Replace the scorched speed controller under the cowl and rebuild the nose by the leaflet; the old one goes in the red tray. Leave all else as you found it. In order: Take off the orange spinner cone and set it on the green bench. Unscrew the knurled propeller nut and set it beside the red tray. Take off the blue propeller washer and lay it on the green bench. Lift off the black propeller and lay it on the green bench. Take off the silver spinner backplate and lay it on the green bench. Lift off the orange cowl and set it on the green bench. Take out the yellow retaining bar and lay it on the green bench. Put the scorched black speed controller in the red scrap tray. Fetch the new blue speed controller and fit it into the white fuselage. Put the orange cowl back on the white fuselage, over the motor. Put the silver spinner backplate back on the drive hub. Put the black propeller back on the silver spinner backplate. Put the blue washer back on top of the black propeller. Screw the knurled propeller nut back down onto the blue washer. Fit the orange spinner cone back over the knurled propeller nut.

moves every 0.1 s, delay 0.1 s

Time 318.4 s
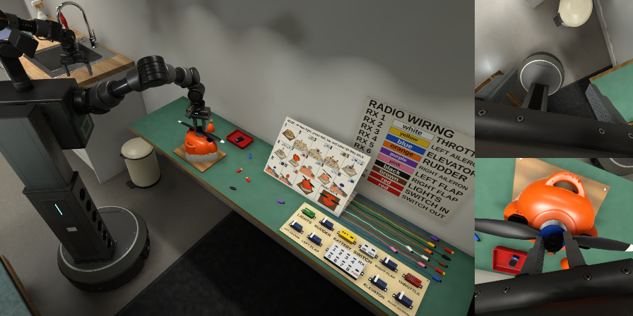C544 R452744551499600500402499521031e420641508 L281713634500600500600500508110e236621585

R499498500
hold
hold
hold
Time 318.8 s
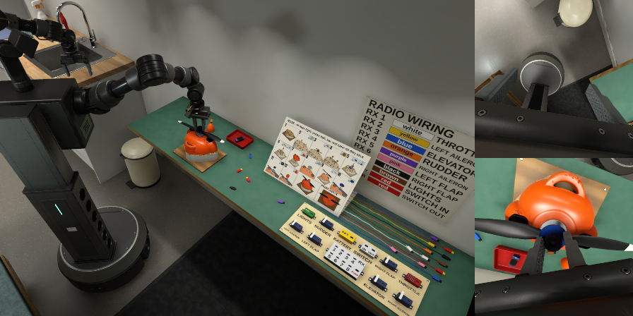C544 R452744551500600500402500521031e419640508 L280713634500600500600500508110e236621585

R500497500
R500495500
R500495500
R500498500
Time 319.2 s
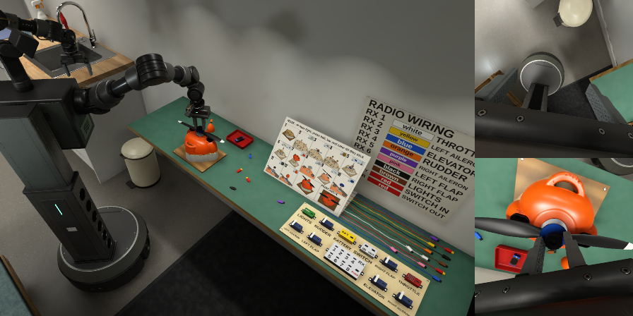C544 R452743551500600500402500521031e419640508 L281713634500600500600500508110e236621585

hold
hold
hold
R499500500500500500497
R499500500500500500496
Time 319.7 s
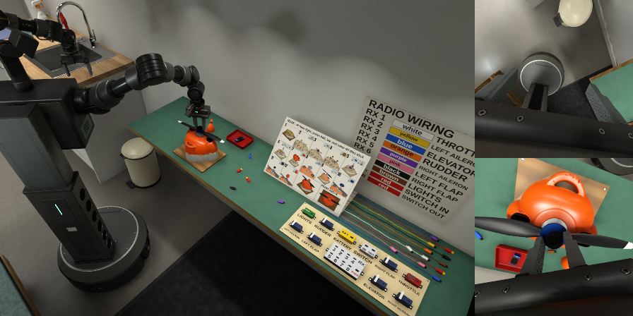C544 R452742551500600500402500521031e419640508 L281713634500600500600500508110e236621585

hold
R500500500500500500497
hold
hold
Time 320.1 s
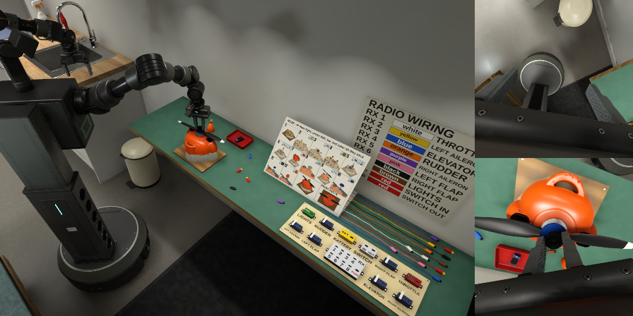C544 R452742551500600500402500522025e419640508 L281713634500600500600500508110e236621585

hold
hold
R500500500500500500496
R500500500500500500509
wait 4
R500499499500500500492
R500499499500501500500
R500499500500506500500
R500499500500511500500
R500499500500517500500
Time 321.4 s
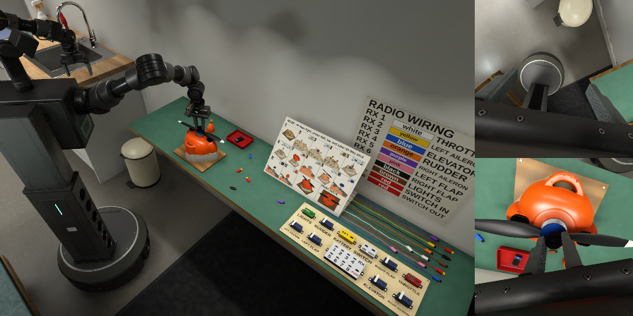C544 R452742551500600500404500527025e419640508 L281713634500600500600500508110e236621585

R500499500500520500500
R500499500500521500500
R499500499500521500500
R499500499500520500500
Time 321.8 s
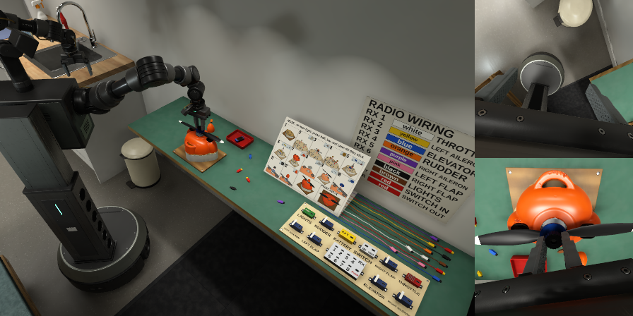C544 R452742551500600500414500551025e419641507 L281713634500600500600500508110e236621585

R499500500500517500500
R500500500500510500500
R500500500500504500500
hold
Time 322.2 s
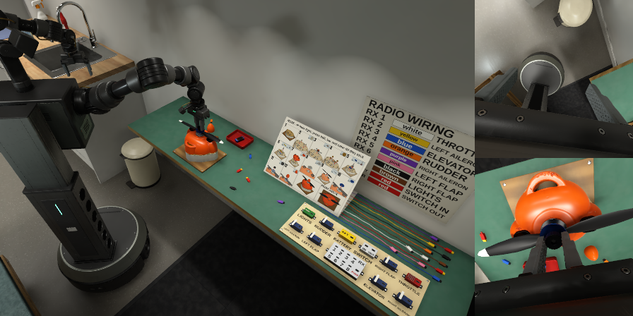C544 R452742551500600500426500567025e420642506 L281713634500600500600500508110e236621585

hold
R500500500500500500509
R500500500500500500513
hold
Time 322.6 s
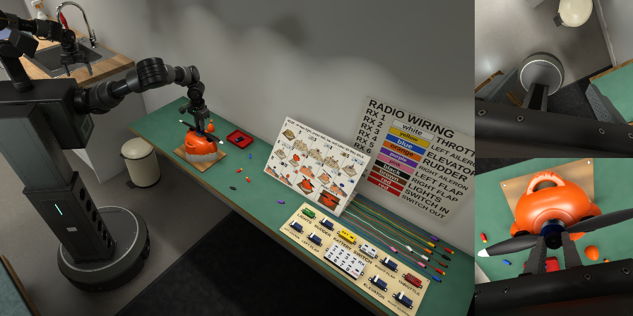C544 R452742551500600500426500567032e420642506 L281713634500600500600500508110e236621585

hold
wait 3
R499489500
R500480501
R501480507
